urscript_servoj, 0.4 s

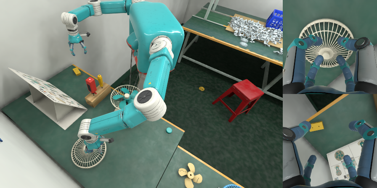R joints 76 33 -61 85 80 -98 7, 493 -107 261, 1 0 -100, 54 84 0, 89, tips 0 -51 123, 52 0 123, 0 51 123, -51 0 123. L joints 57 83 -87 84 97 -57 -48, 413 545 108, 0 0 -100, -50 86 0, 42, tips 0 28 123, 27 0 123, 0 -28 123, -28 0 123. Torso joints 549. Base. Camera 295 840 901, -19 -60 -78, -97 21 8
servoj([1.3311, 0.5713, -1.0651, 1.4806, 1.4034, -1.7021, 0.1231]) # right
rq_move(75) # right
set_thumb([0.000, -0.051, 0.123]) # right
set_index([0.052, 0.000, 0.123]) # right
set_middle([0.000, 0.051, 0.123]) # right
set_ring([-0.051, 0.000, 0.123]) # right
servoj([0.9945, 1.4467, -1.5157, 1.4701, 1.7008, -0.9932, -0.8445]) # left
rq_move(170) # left
set_thumb([0.000, 0.028, 0.123]) # left
set_index([0.027, 0.000, 0.123]) # left
set_middle([0.000, -0.028, 0.123]) # left
set_ring([-0.028, 0.000, 0.123]) # left
set_torso([0.549])
set_base([0.000, 0.000, 0.0000])

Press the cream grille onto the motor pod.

servoj([1.3315, 0.5702, -1.0652, 1.4808, 1.4034, -1.7025, 0.1242]) # right
rq_move(73) # right
set_thumb([0.000, -0.052, 0.123]) # right
set_middle([0.000, 0.052, 0.123]) # right
set_ring([-0.052, 0.000, 0.123]) # right
servoj([0.9933, 1.4504, -1.5161, 1.4738, 1.7000, -0.9920, -0.8439]) # left
set_thumb([0.000, 0.027, 0.123]) # left
set_base([0.001, 0.006, -0.1167])
